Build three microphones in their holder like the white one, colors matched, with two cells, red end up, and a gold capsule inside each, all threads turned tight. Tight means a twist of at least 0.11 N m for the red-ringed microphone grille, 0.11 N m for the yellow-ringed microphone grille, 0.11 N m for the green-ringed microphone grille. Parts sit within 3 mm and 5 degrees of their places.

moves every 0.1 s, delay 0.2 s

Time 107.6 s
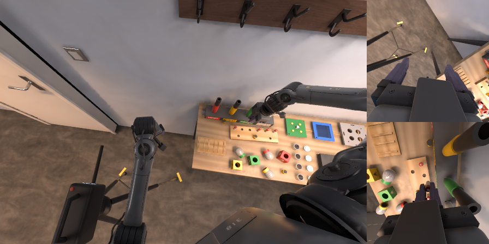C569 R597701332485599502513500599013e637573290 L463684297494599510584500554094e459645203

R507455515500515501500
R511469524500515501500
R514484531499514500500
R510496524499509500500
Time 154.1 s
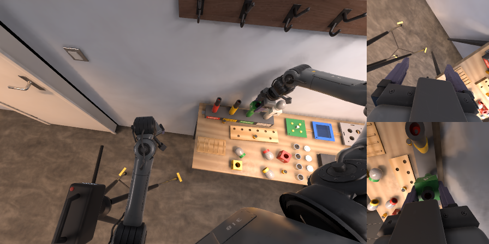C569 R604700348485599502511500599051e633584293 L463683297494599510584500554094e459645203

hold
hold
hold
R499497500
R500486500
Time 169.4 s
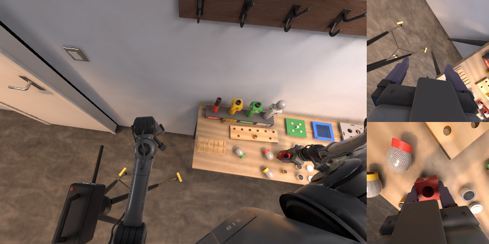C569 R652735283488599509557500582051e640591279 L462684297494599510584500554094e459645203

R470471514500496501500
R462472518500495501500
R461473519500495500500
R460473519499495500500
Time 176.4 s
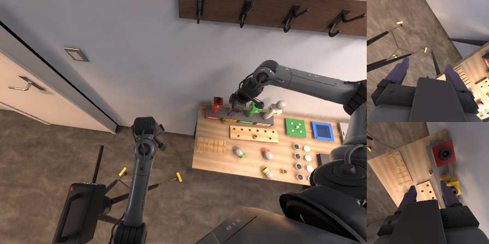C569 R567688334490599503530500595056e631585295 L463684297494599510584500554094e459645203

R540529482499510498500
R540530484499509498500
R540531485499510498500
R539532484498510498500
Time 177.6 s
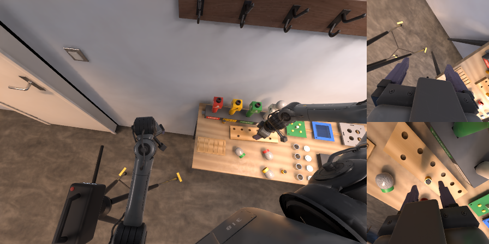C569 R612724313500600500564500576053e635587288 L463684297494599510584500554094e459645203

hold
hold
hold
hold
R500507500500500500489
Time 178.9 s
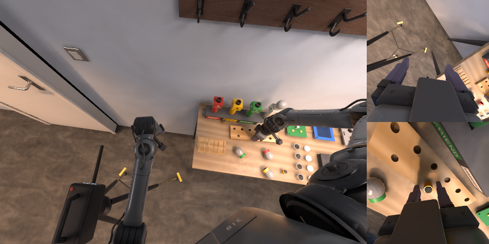C569 R612734313500600500564500577042e632597287 L463683297494599510584500554094e459645203

R500500500500500500475
R500500500
hold
hold
hold
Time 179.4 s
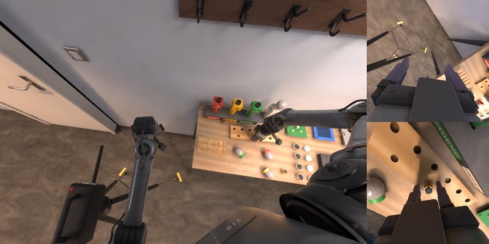C569 R612735313500600500564500577032e632597287 L463683297494599510584500554094e459645203

R500500500500500500492
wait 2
R500488501500500500504
R500476502
R499467509
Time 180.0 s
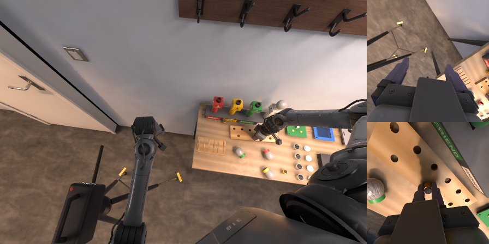C569 R612734313500600500564500577021e633595287 L462683297494599510584500554094e459645203

R496461515
R495458520
R495458523
R495458523
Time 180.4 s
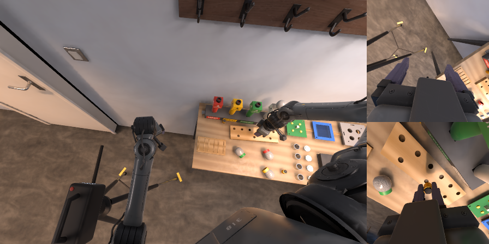C569 R611718318500600501564500577021e636582289 L462683297494599510584500554094e459645203

R495458523
R495459523
R495459524
R494461526
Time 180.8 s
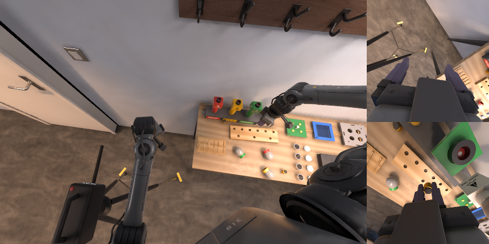C569 R609699328500600500564500577021e637571290 L463683297494599510584500554094e459645203

R494466529
R493480531
R493494530
R495503520
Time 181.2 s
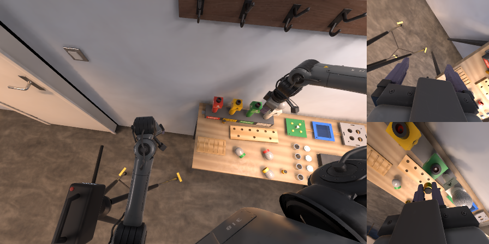C569 R606683341500600500564500577021e637570291 L463683297494599510584500554094e459645203

R498506509
R500506503
hold
R500501500
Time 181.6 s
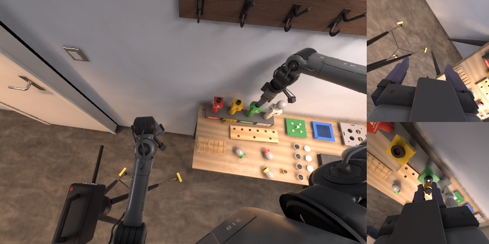C569 R604684348500600500564500577021e634576293 L463683297494599510584500554094e459645203

hold
hold
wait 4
R501504500
R501507500
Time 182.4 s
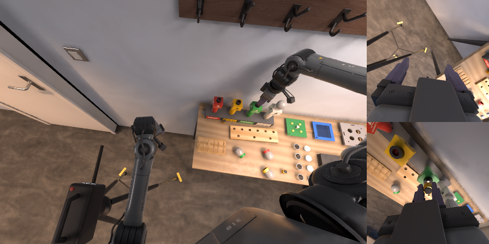C569 R604685348500600500564500577021e634576293 L463683297494599510584500554094e459645203

R500508500
R500506501
R500503501
hold
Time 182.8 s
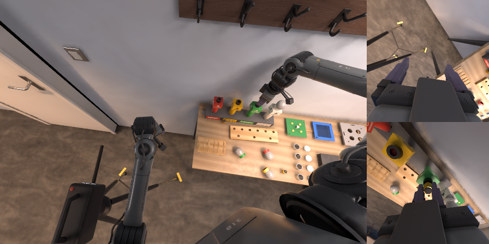C569 R605688348500600500564500577021e634579293 L463683297494599510584500554094e459645203

hold
R500502500
R500505499
R499506499
R499505499
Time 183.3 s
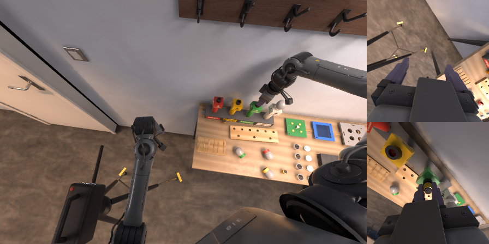C569 R605689348500600500564500577021e633579293 L463683297494599510584500554094e459645203

R499506498
hold
hold
R500504499
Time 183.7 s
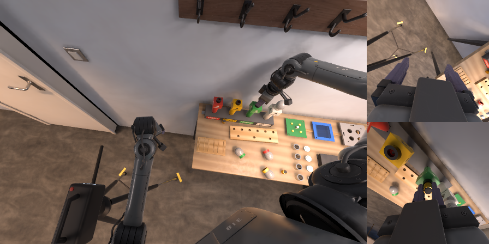C569 R605689348500600500564500577021e633580293 L463684298494599510584500554094e459645203

R500502499500500500512
hold
hold
hold
hold
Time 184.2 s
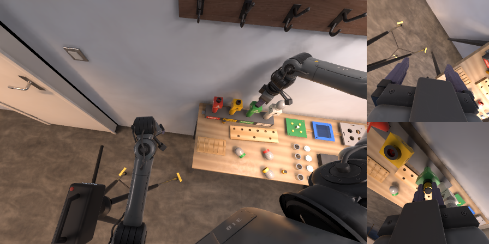C569 R605689348500600500564500576021e633579293 L463683297494599510584500554094e459645203

hold
R500497500500500500509
R499486499500501500500
R496475497501503501500
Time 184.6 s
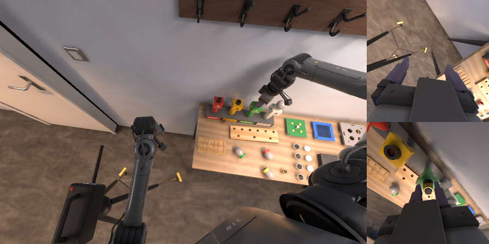C569 R605689348500600500564500576040e633579293 L463683297494599510584500554094e459645203

R488468487502508502500
R478467476503514503500
R474472473503517503500
R473481475503518504500
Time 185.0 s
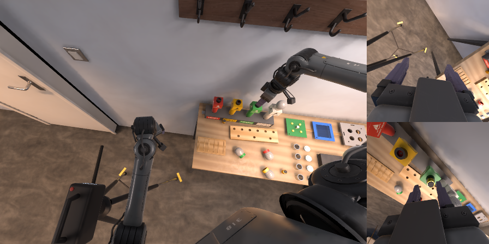C569 R601678344498600503571500570042e637566290 L463683297494599510584500554094e459645203

R474498483504518504500
R476515491505518503500
R476531497505518502500
R477542502505518502500
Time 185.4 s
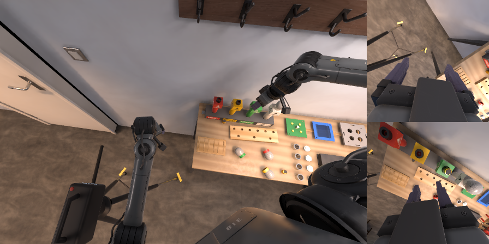C569 R589673335495599510588500548042e638562289 L463683297494599510584500554094e459645203

R477548504505517502500
R478549505505517501500
R478548505505518501500
R478548505506518501500
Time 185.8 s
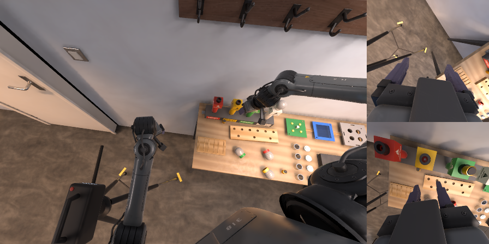C569 R579692336496598519597500522042e633582292 L463683297494599510584500554094e459645203

R480547505506517500500
R481545505505516500500e475543500
R487535503503511500500e479531500
R493524502502505499500e486520499
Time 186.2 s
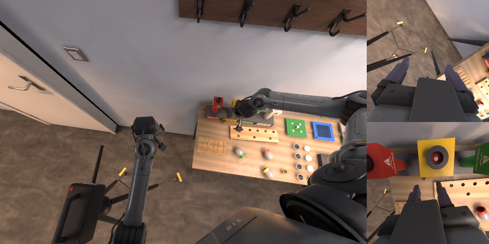C569 R569713338501596527600500495042e624603293 L463683297494599510584500554094e459645203

R498512501501502499500
R499504500501501500500
hold
R501500500
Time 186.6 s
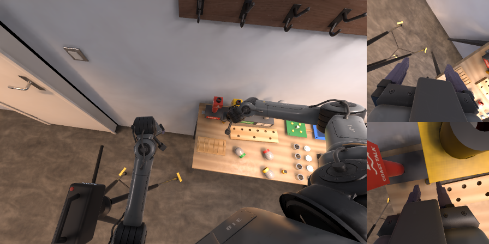C569 R566722338504596529599500487042e620609292 L462683297494599510584500554094e459645203

hold
hold
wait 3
R501509500
R501519500
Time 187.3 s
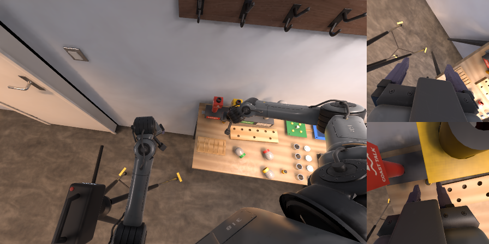C569 R566722338504595529599500487042e620609292 L463683297494599510584500554094e459645203

R499524498
R499523499
R500521500
R500517500
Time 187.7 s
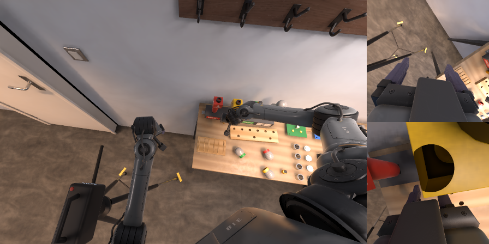C569 R567731338504596529599500487042e616615291 L463683297494599510584500554094e459645203

R500510500
hold
hold
R500499500500500500474
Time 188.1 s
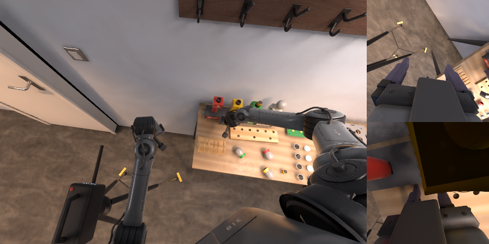C569 R567737338504595529599500487042e614617290 L462683297494599510584500554094e459645203

hold
hold
hold
hold
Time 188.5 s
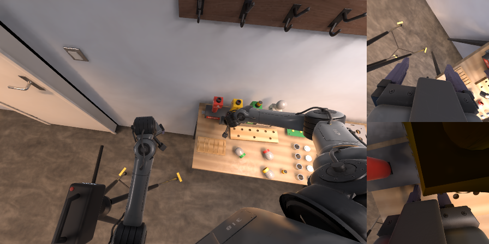C569 R567737338504595529599500487027e614617290 L463683297494599510584500554094e459645203

hold
hold
R500500500500500500493
R500500500500500500504
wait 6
R500487500
R501472500
R505460501e519473506
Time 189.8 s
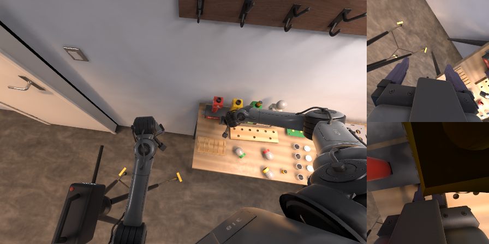C569 R566734338504595529599500487021e615616290 L462683297494599510584500554094e459645203

R508452500
R510448500
R510448500
R510448500
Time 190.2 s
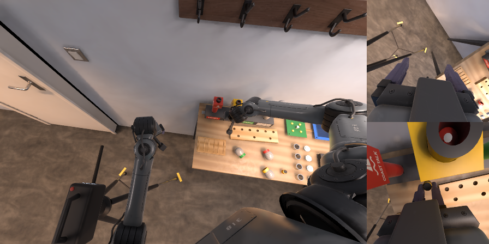C569 R570714338504595530599500487021e624603292 L463684297494599510584500554094e459645203

R510447501
R511448503
R511452508
R509469522
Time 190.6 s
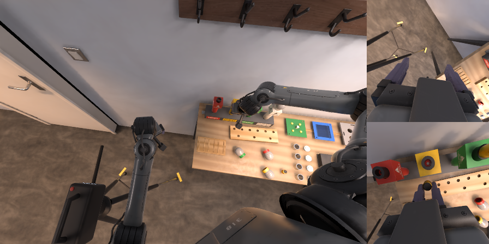C569 R574691338504595530599500487021e632586293 L463684297494599510584500554094e459645203

R508487533
R504500525
R502506512
R500506504
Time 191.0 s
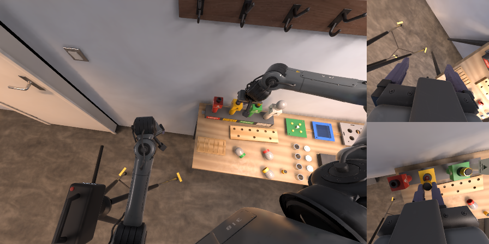C569 R577683349504596529599500487021e632583294 L462684298494599510584500554094e459645203

R500504502
hold
hold
hold
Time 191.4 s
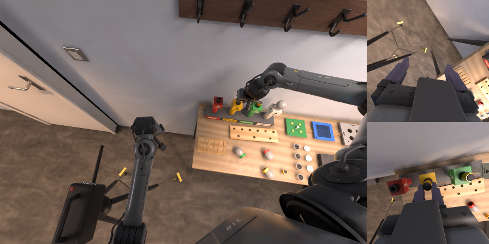C569 R577685350504596529599500487021e631585294 L463684297494599510584500554094e459645203

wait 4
R500503500
R500507500
R500508500
R500506500
R500503500
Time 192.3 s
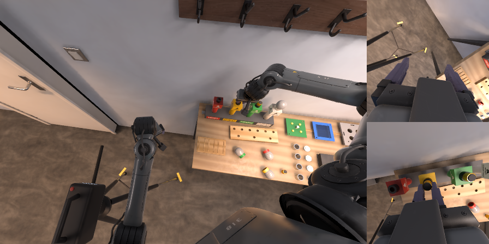C569 R577687350504596529599500487021e631586294 L463684297494599510584500554094e459645203

hold
hold
R500502500
R500505500
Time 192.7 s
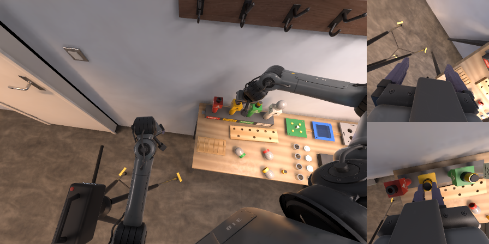C569 R577688350504596529599500487021e631586294 L463684297494599510584500554094e459645203

R500506499
R500507498
hold
hold
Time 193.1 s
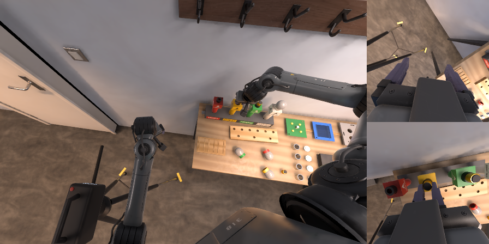C569 R577689351504595530599500486021e630587294 L463684298494599510584500554094e459645203

hold
R500504498
R500502499499500500512
hold
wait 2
